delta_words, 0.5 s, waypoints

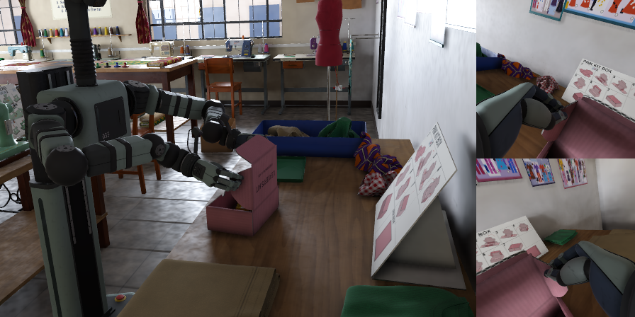R -16 412 1162, 91 37 20, 22 -1 -98, 0, tips 13 33 104, 18 43 106, 3 43 104, -10 43 101. L 76 408 1370, 50 35 -79, -85 2 -53, 0, tips 13 -32 104, 17 -42 105, 3 -41 105, -10 -40 102. Base. Camera 577, -1 29 96, 100 4 0

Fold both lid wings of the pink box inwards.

R up 1 away 24 ccw 4 tipleft 2 open 1t500498500i499502501m500503500r500502500 L left 16 up 2 near 17 tipaway 2 cw 4 tipleft 2 open 1t500502500i500497500m500498500r500497500 B499499500
